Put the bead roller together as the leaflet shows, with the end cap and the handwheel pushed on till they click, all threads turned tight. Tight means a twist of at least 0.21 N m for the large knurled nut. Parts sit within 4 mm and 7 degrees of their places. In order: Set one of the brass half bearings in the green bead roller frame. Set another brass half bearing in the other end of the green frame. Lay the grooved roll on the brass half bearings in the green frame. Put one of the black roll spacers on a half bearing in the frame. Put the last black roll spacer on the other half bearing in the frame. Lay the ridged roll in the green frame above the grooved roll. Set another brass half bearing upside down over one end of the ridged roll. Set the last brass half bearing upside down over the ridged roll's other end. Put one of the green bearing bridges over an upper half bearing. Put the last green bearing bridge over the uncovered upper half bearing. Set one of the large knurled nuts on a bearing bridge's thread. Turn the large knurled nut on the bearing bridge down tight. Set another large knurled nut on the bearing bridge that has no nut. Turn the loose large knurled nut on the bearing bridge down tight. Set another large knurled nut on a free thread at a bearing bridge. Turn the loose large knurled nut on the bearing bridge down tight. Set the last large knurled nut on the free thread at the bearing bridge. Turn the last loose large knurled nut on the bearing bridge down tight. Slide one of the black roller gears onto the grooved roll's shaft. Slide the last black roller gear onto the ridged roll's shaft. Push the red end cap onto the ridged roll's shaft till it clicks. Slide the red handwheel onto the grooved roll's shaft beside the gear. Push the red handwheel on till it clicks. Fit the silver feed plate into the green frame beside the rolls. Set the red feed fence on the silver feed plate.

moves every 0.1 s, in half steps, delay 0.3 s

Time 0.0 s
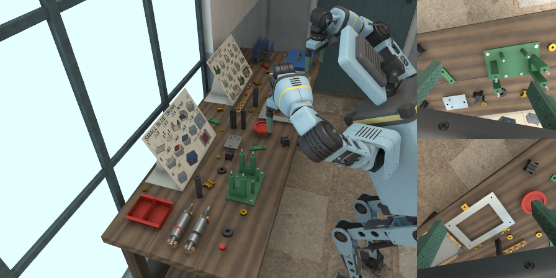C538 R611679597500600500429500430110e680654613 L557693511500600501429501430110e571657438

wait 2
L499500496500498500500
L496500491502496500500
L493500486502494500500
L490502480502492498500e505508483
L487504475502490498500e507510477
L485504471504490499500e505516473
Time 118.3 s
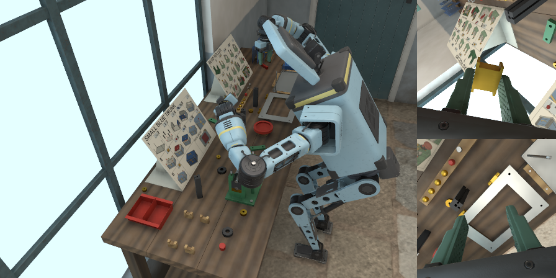C538 R567709676500600500585500553050e628686709 L508712592504534594427565480032e525712467

B495483500
B494479500
B492474501
B490470501
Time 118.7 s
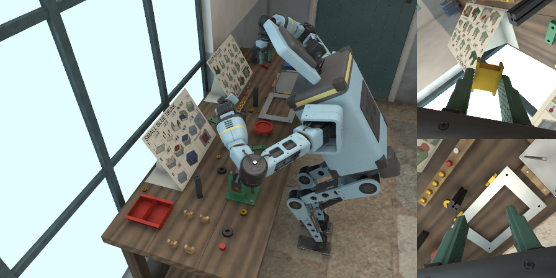C538 R569709678501600500585500553050e630686711 L510712594504534594427565480032e527712469

B489467501
B489466500
B489465500
R498500500 B489464500
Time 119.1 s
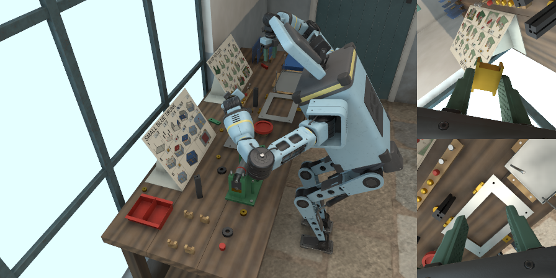C538 R578709689500600500585500553050e639686723 L520712604504534594427565479032e537712480

B489464501
B489465501
B489468501
B490471500
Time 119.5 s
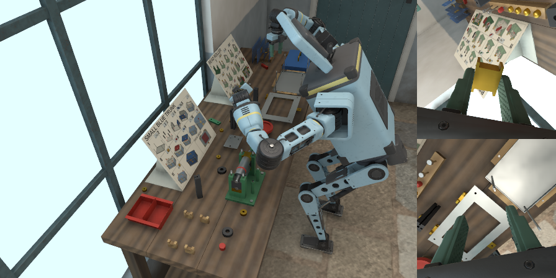C538 R587709699500600500585500553050e647686732 L529712615504534594427565479032e545712490

B492475500
B494479500
B495485500
B497490500
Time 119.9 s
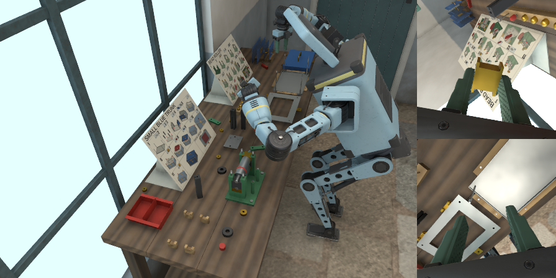C538 R598709711500600500584500554050e658686745 L539712627504534594427565479032e557712503

hold
hold
hold
hold
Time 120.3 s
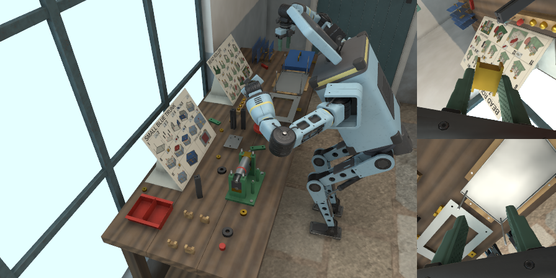C538 R601709715500600500584500554050e662686749 L542712631504534594427565479032e560712507

hold
hold
hold
L493502464494500499500
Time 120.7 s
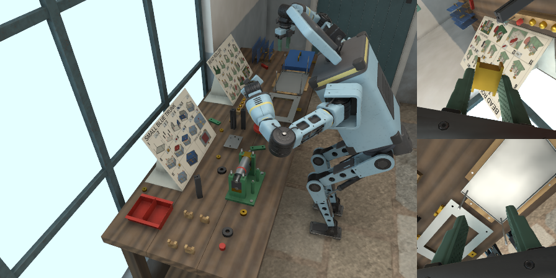C538 R600709715500600500584500554050e661686749 L542712631504534594427565479032e560712507

L484504425489498496500
L478506394483496495500
L474508374477496493500
L472510364469496492500
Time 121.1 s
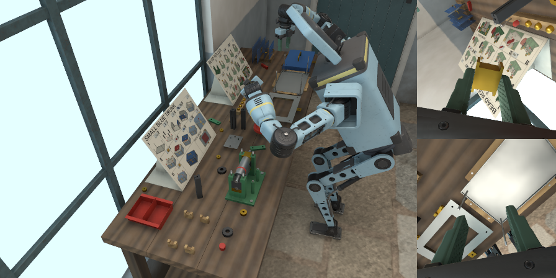C538 R600709715500600500584500554050e661686749 L540712623503538592428565476032e563712502

L473510362465494491500
L471510360463492491500
L471510358459492490500
L472510356457490489500
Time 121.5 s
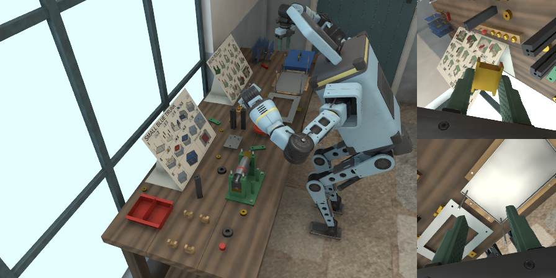C538 R600709715500600500584500554050e661686749 L535714595503556583433562460032e575709489

L470510355457488491500
Re500502500 L470510355457488491500e514486491
L470510353456486493500
L470508353456486495500
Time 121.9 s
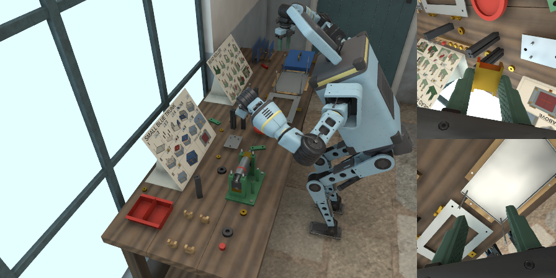C538 R600709715500600500584500554050e661686749 L529716568502575566440553441032e580706485

L470508353456486495500
L470506353458486496500
L471506360462488496500
Re500500498 L478504387470490498500e502488500
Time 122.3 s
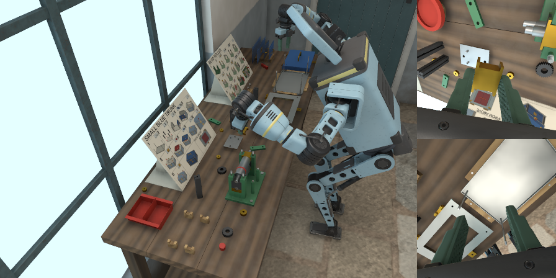C538 R600709715500600500584500554050e661687749 L522719533501593536450531419032e583704484

L484504417480492500500e506484499
Re500498498 L486504426484494501500e507480495
L485504430484494501500e506482501
L484516427484494501500e504494499
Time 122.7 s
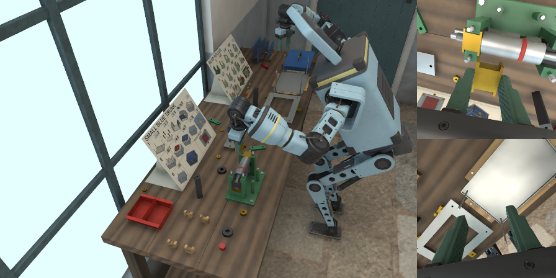C538 R600709715500600500584500554050e661687749 L517720509500599516457514411032e583702484

L482534417484494501500e502502498
L487546432486496499500
L494546468
L499534494
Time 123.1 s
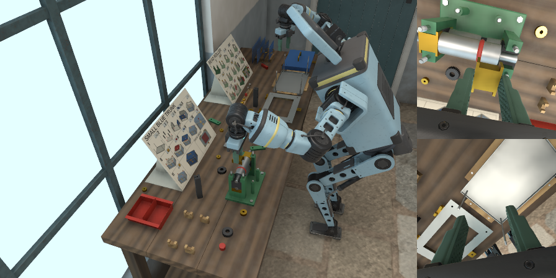C538 R600709715500600500584500554050e661686749 L514724492500600504461504408032e584701483

L500518502
hold
hold
hold
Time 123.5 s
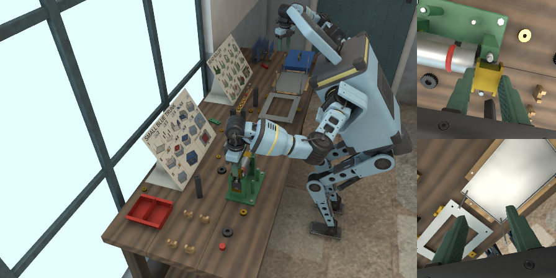C538 R600709715500600500584500554050e661686749 L513731488500600501461501408032e586702482

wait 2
L500500500
L500502500
L500506500
L502508502
L502508502
L500508500
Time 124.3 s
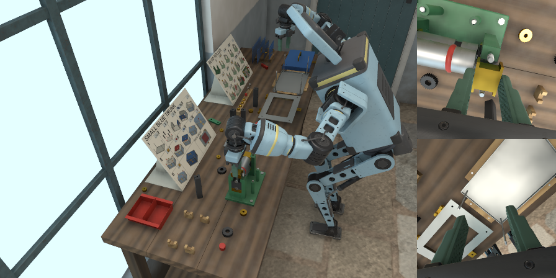C538 R600709715500600500584500554050e661686749 L513732488500600501461501408032e586703482

L500508500
L500508500500500502500
L500512500
L500500500
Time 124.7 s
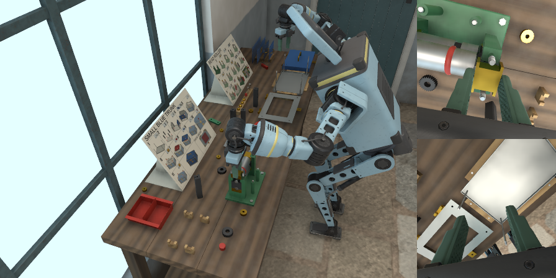C538 R600709715500600500584500554050e661686749 L513734488500600501461501408032e586703482

hold
hold
hold
hold
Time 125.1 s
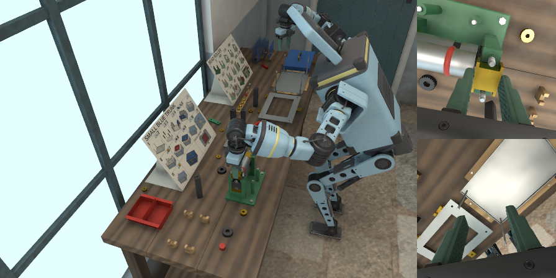C538 R601709715500600500584500554050e661686749 L513734488499600501461501408032e587704481

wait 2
L500502498500498498500
L501502496499498496500
hold
L502502500
hold
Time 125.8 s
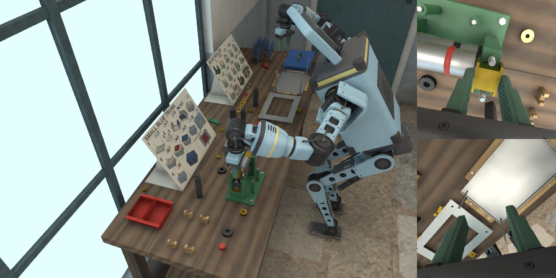C538 R600709715500600500584500554050e661686749 L513734488499600501462501408032e587703482

L502500500500500500500
L500498502
hold
L498498502
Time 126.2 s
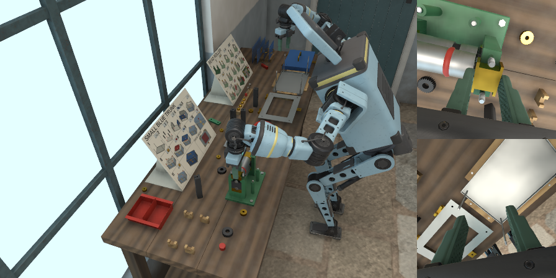C538 R600709715500600500584500554050e661686749 L513735488501600501462501408032e586703482

hold
L498500500
L498500498
hold
L500498498
L500500498
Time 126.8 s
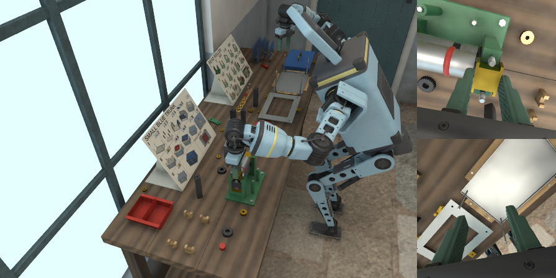C538 R600709715500600500584500554050e661686749 L513735488501600501462501408032e586703482

L502502500
hold
L500504500
L500504500
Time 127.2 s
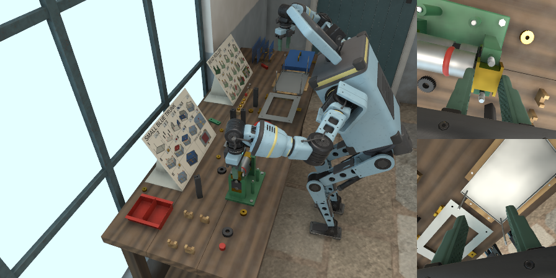C538 R600709715500600500584500554050e661686749 L513735488501600501462501408032e586703482

L500504500
L500504500
L500506500
hold
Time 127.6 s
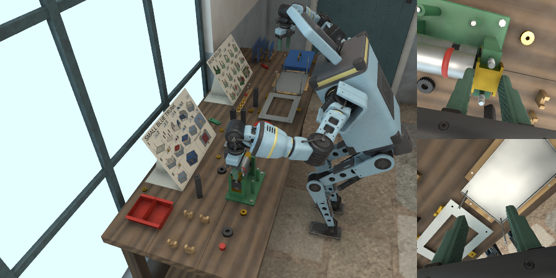C538 R600709715500600500584500554050e661686749 L513736488501600501462501408032e586704482

hold
L500500500500500500514
hold
hold
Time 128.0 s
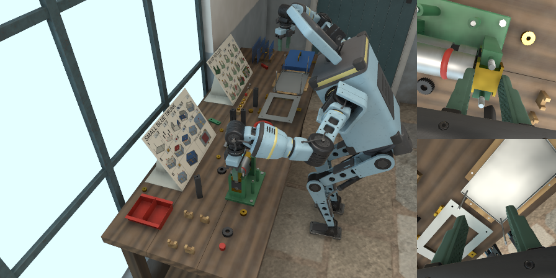C538 R600709715500600500584500554050e661686749 L513737488501600501462501408032e587704482

hold
L500498500
L499478506500506500500
L497450514500514500500
L493442547500530500500
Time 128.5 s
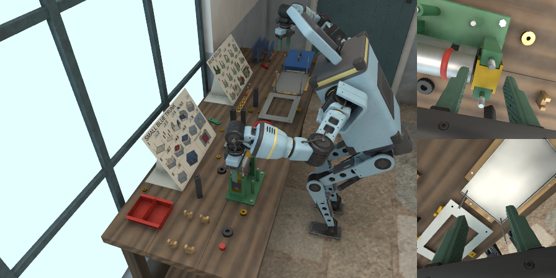C538 R600709715500600500584500554050e661686749 L513737488501600501462501408046e586704482

L489456587500548500500
L484478619500564500500
L482500631502576500500
L482512633502588500500e460480535
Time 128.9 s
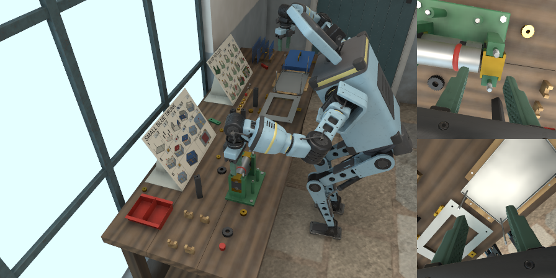C538 R601709715500600500584500554050e661686749 L512727495501600501447501415046e582701485

L484516633502596500500
L484516631502600500500
L482518629502600500500
L483516627502604500500
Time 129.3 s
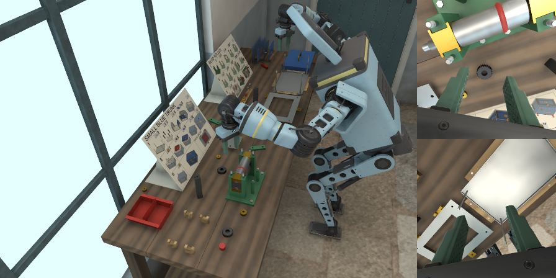C538 R600709715500600500584500554050e661687749 L509727523501600500408501460046e573697492

L483516625500604500500e450486567
L484516623500604500500e451488574
L484516623502604500500e451494580
L481516625502604500500e454496589
